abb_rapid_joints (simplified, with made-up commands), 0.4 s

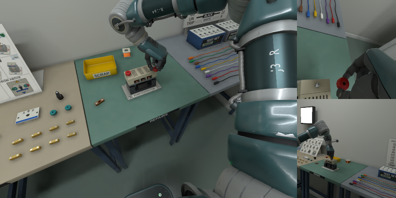R joints 125 24 -133 87 -68 104 -21, 532 -196 138, 1 -1 -100, -41 -91 1, 10, tips 15 29 124, 15 63 125, 7 45 63, -10 43 56, -22 41 51. Torso joints 648. Base. Camera 126 -27 482, 59 -20 -79, -32 -95 0
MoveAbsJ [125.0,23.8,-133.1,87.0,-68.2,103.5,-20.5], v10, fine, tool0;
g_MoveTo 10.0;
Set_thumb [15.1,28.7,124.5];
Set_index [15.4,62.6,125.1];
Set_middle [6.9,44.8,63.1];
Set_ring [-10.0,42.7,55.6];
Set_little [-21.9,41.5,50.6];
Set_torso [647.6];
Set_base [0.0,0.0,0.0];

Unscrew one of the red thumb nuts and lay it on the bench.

MoveAbsJ [122.2,25.7,-134.1,89.2,-60.9,102.4,-4.2], v150, fine, tool0;
g_MoveTo 0.0;
Set_thumb [16.2,42.1,120.8];
Set_index [17.7,49.3,120.8];
Set_middle [6.9,44.9,63.2];
Set_ring [-10.5,42.2,55.7];
Set_little [-21.5,41.5,50.5];
Set_base [0.0,-0.1,0.0];
